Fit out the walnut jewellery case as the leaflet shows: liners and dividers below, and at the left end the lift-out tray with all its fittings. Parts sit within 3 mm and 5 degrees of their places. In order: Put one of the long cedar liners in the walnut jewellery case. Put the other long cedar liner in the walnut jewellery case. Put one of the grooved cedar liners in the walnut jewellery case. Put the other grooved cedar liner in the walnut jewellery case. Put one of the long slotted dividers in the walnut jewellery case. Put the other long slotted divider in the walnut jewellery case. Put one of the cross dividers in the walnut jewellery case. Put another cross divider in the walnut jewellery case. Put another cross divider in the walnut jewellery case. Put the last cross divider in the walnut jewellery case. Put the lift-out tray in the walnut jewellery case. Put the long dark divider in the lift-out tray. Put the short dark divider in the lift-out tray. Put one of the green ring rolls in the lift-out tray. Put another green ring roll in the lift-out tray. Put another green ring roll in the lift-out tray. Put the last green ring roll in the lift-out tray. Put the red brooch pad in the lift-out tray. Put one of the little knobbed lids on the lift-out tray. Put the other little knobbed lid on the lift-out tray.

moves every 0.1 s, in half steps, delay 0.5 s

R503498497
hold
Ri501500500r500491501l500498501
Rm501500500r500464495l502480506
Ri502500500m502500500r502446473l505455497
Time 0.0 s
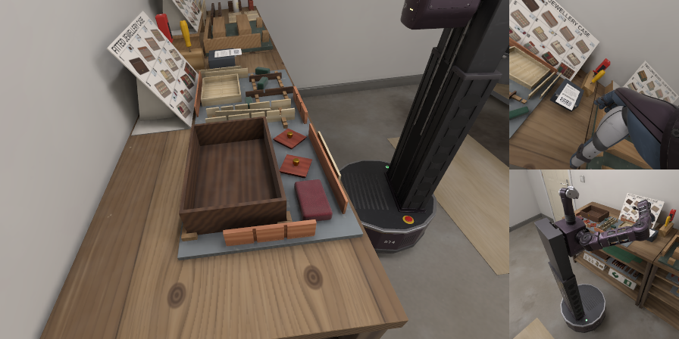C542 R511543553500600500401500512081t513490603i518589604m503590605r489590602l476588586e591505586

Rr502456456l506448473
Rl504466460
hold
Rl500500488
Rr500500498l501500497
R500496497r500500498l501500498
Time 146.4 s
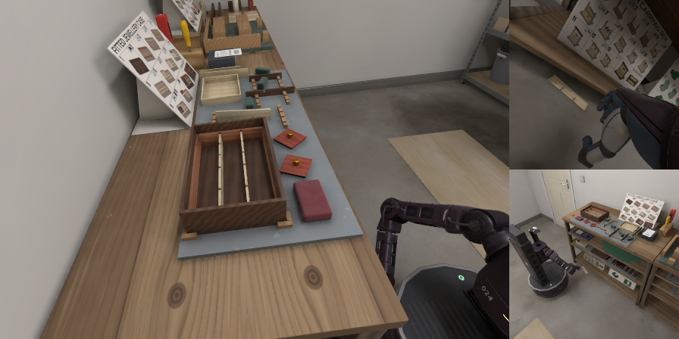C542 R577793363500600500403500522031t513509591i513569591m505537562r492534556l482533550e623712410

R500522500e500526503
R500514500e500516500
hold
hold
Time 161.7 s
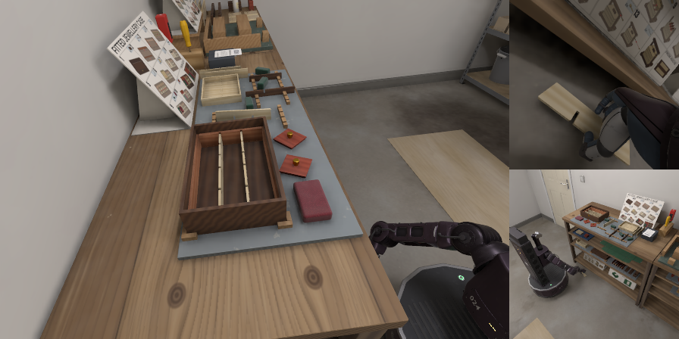C542 R558820367501600500404501526021t513516591i514561592m505538554r492535548l482535543e614732399

hold
hold
R508482500501498501500
R520464501501496501500
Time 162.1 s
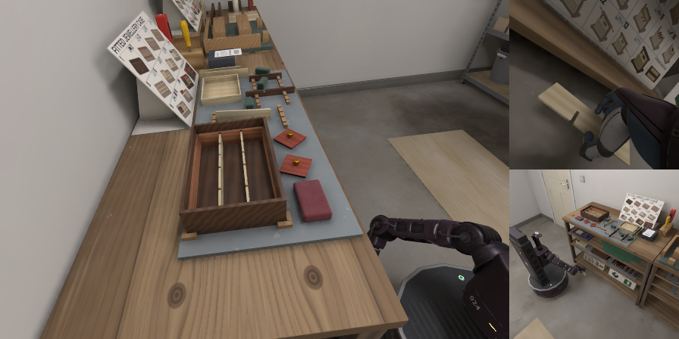C542 R558814367501600500404501526021t513516591i514561592m505538554r492535548l482535543e615729403

R530446503500494500500e508466539
R535436503500494500500e510458543
R532430503500494500500
R528426501500494500500
R523424501499492499500
R517420501499492499500
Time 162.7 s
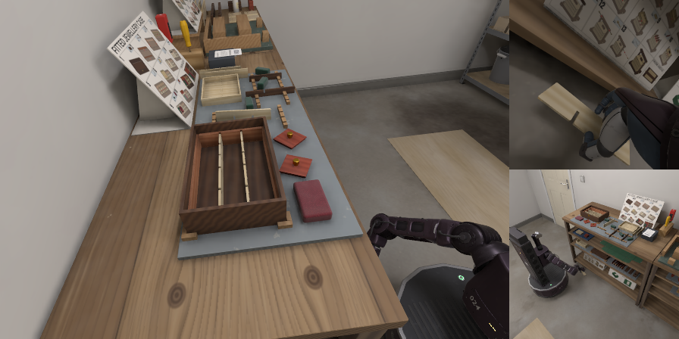C542 R560811367500600501403500525021t513516591i514561592m505538554r492535548l482535543e615727406

R514418501500492500500
R511420500500492500500
R511420500501492499500t501504499r500501500
R510420502501492499500
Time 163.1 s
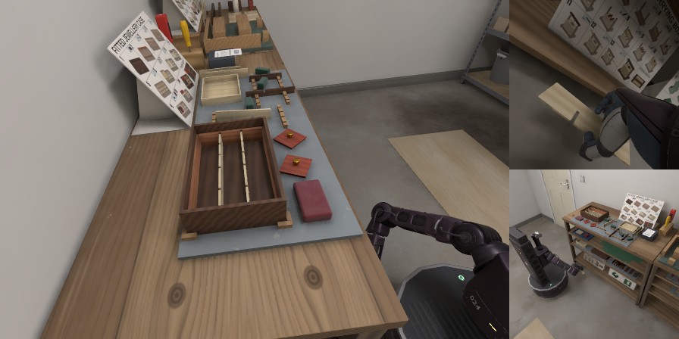C542 R566798368500600501402500521021t513516591i514561592m505538554r492535548l482535543e618719414

R510422502500494500500
R510424502500494500500
R508434500500494500500
R507448499500494500500
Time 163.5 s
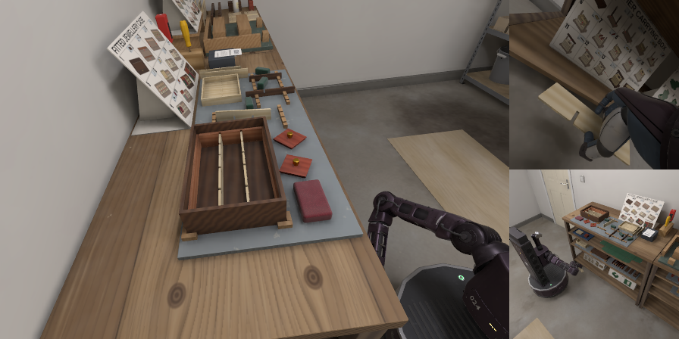C542 R569782368500600500401500516021t513516591i514561592m505538554r492535548l482535543e620710420

R504470499
hold
hold
hold
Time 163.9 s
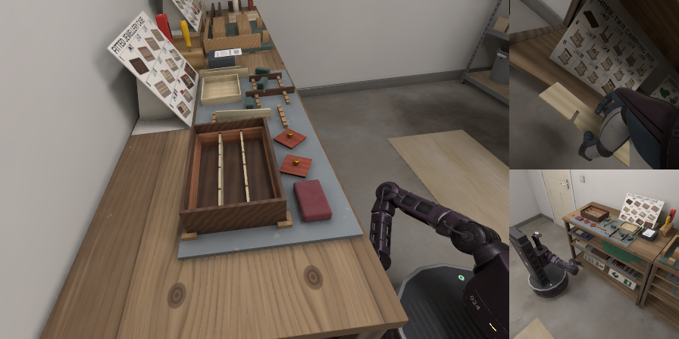C542 R571767369500600501401500512021t514516591i514561592m505538554r492536548l482535543e622702425

R500498500
R500494500e496486501
R500486500e496480501
R500478500e497474500
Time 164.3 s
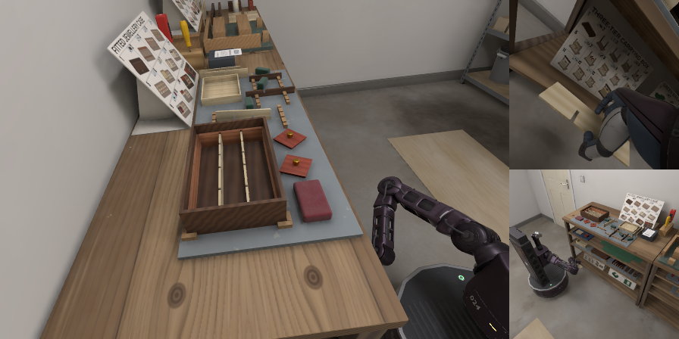C542 R572760368500600501400500509021t514516591i514561592m505538554r492536548l482535543e623698426

R500470500e500470500
R500462500e500464500
R500456500e501462501
R501456499e501462501
R499460499e500464500
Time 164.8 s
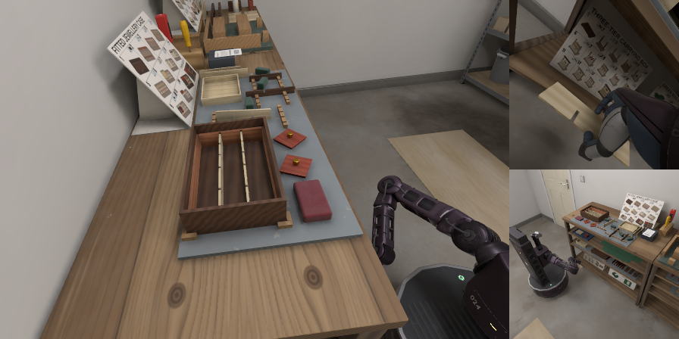C542 R572759369500600501400500509021t514516591i514561592m505538554r492536548l482535543e622696426

R499462499e500464500
R500464500e501464499
R501460499e501460499
R501454499e500454500
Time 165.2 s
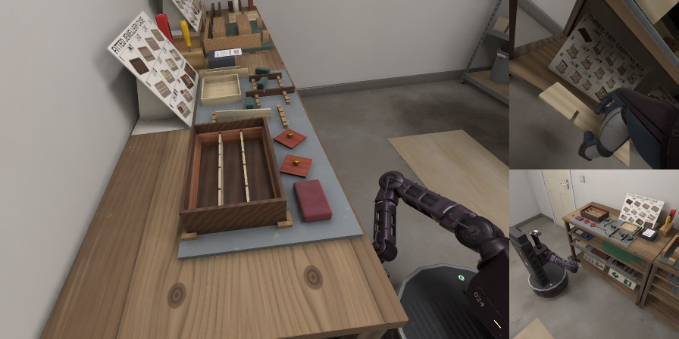C542 R572752369500600501400500509021t514516591i514561592m505538554r492536548l482535543e622689427

R499454499e500454500
R500456500e500454500
R500458500e500458500
R501462499e500462500
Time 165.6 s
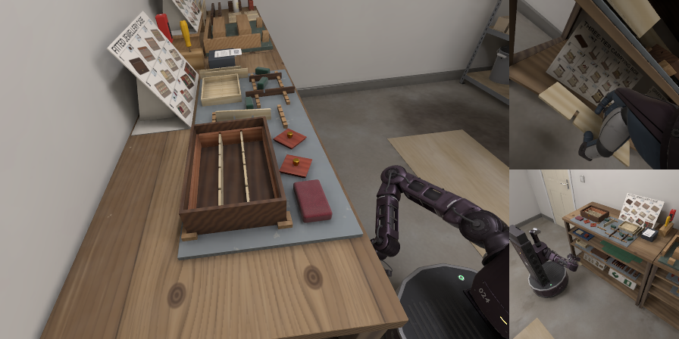C542 R572744369500600501400500509021t514516591i514561592m505538554r492536548l482535543e622682427

R500462500e500462500
R500464500e503464500
R500460500e500460500
R500462497e500462500
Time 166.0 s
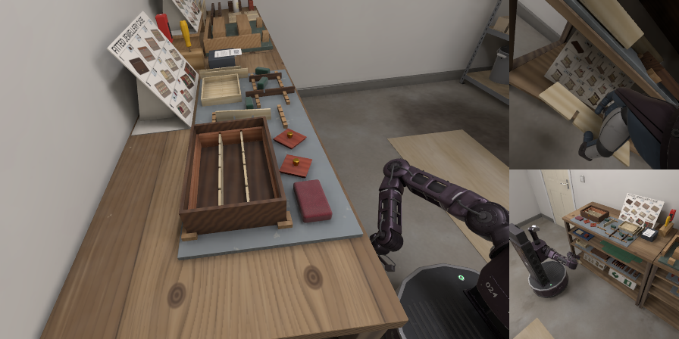C542 R572736369500600501400500509021t514516591i514561592m505538554r492536548l482535543e622674426

R500460497e500460500
R500458500e501458499
R500456500e500454500
R500456500e500456500
